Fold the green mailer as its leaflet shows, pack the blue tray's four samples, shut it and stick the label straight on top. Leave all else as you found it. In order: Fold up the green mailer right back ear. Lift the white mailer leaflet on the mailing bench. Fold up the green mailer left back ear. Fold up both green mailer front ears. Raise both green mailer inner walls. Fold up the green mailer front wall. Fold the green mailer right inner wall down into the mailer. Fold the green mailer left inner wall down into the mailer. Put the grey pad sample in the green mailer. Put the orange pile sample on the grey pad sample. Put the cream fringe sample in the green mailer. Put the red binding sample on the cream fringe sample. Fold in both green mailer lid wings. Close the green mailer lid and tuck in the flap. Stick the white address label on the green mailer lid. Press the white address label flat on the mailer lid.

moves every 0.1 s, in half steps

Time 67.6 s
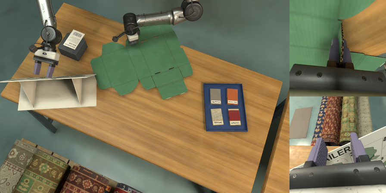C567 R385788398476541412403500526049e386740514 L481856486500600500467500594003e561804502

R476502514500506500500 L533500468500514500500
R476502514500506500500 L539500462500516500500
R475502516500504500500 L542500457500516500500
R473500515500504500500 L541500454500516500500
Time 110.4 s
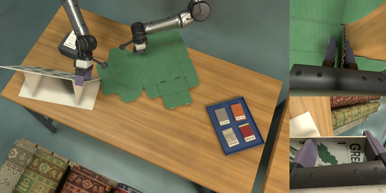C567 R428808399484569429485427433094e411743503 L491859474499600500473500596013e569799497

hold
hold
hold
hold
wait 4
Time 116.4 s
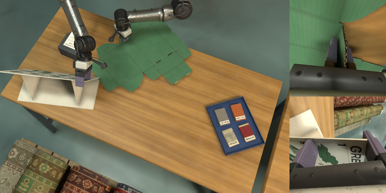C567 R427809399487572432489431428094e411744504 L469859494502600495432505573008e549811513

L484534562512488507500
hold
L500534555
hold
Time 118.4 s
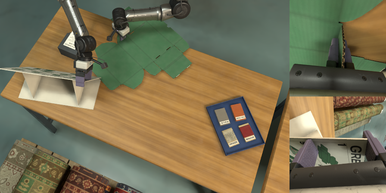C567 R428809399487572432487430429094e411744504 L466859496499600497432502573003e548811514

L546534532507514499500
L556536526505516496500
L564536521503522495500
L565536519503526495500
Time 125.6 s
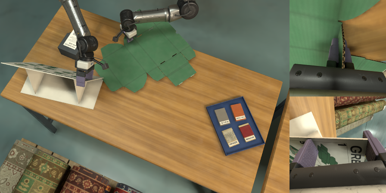C567 R429809399485573433483431430094e412744503 L477859492501600495441504580003e557809512

L504536555
L502536556510494503500
L501536557510492503500
L502536556
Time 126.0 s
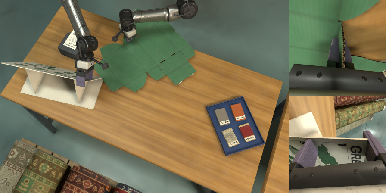C567 R429809399485573433483431429094e412744503 L476859493501600495439504579003e556810512

L502536556511494501500
L502534556511494501500
L501534557511492504500
L502534556
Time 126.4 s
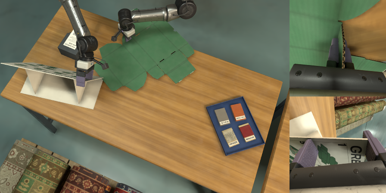C567 R429809399485573433483431429094e412744503 L474859494501600495438504578003e555810513

L502534556510494503500
L502534556511494501500
L502534556511494501500
L502532556510494503500
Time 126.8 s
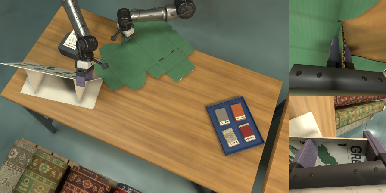C567 R429809399485573433483431429094e412744503 L473859495501600496436504577003e553811514

L502532556510494503500
L502534556
L502534554512494502500
L502534554
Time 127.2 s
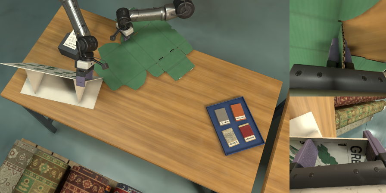C567 R429809399485573433483431429094e412744503 L472859495501600495435504576003e552811514

L500532555510494503500
L500532555510494503500
L502534554510494503500
L502534554511494501500
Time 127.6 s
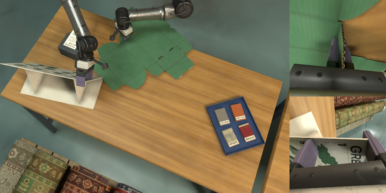C567 R429809399485573433484431429094e412744503 L470859496500600496433504574003e551811515

L501534553
L500532555510494503500
L502532554510494503500
L502532554
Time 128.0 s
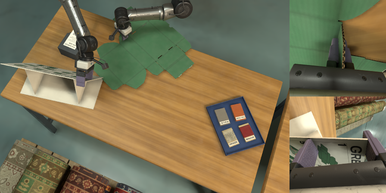C567 R429809399485573433484431429094e412744503 L469859496501600495432504573003e550812515

L502532554
L502532554510494503500
L501532553
L501532553
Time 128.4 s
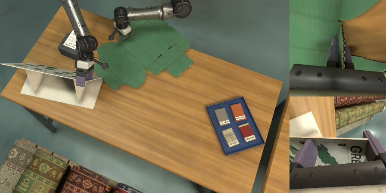C567 R429809399485573433484431429094e412744503 L468859497501600495431504572003e549812516

L501532553511494504500
hold
L503532552
L503534552
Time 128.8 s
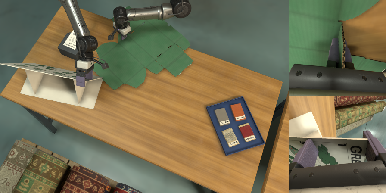C567 R429809400485573433484431429094e412744503 L468859497500600496430503572003e548812516

L503532552
L502532551510494503500
hold
hold
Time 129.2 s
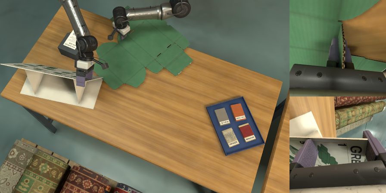C567 R429809400485573433484431429094e412744503 L467859498500600496429503571003e547812516

L507532549
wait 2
R490546506 L506530547509498500500
R492546507 L506528544
L505524537
R493546508 L504520530510500503500
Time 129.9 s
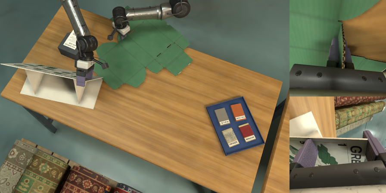C567 R429809400485572433484431429094e412744503 L467859498501600497429503571003e547812516

R495544509492502502500 L504516523508502502500
R497544510 L501512514
R497538510 L500508509504502500500
R500530509 L498504504504504500500
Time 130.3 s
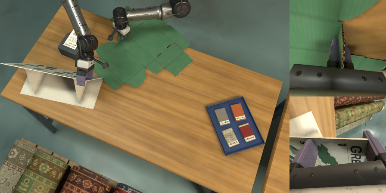C567 R429809400485572432484430430094e412744503 L467859497500600498430501572003e547812515

R498516508 L496504498
R500498509 L496502498
R501482507
R502470505
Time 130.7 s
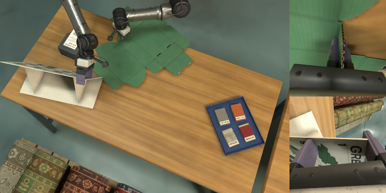C567 R429808401484571432484430431094e410742504 L467859497500600500431500572003e547812514

R502468508
R501472510
R501486507
hold
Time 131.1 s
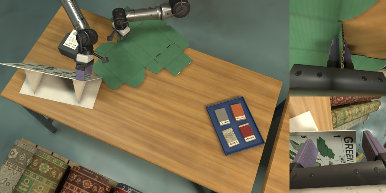C567 R429801403484570430484428432094e406737504 L466859497500600500431500572003e546811514

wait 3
L501504498
R502504501
L501506498
R500504500
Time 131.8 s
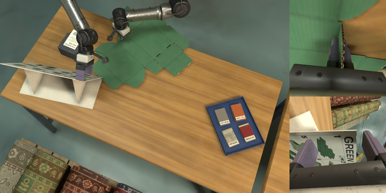C567 R430802403484570430484428432094e406738504 L466859497499600500431500572003e546811514

hold
hold
hold
R497500501 L497506501 B500501500
R492500502 L495506502 B500503500
